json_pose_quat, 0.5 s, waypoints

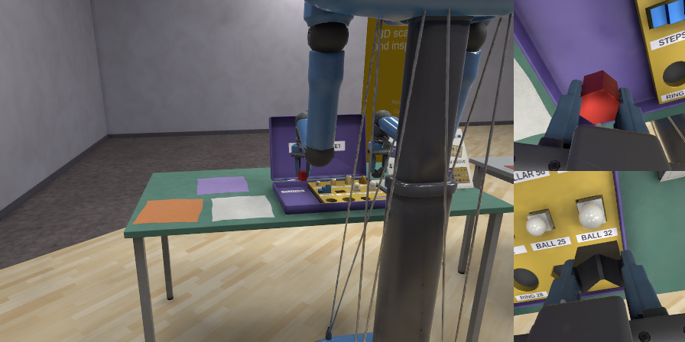R 450 -160 136, 0 0 -100, -1 -100 0, 44. L 450 179 138, 0 0 -100, -51 -86 0, 36. Base. Camera -1000 565 594, 95 -12 -29, -13 -99 -1
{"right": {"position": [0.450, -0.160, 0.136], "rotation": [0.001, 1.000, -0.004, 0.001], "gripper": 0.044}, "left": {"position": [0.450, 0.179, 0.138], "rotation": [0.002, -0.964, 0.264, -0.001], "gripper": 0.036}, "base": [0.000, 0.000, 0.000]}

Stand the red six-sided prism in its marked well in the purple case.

{"right": {"position": [0.481, -0.012, 0.118], "rotation": [-0.001, 1.000, 0.000, 0.000], "gripper": 0.034}, "left": {"position": [0.450, 0.180, 0.138], "gripper": 0.026}}
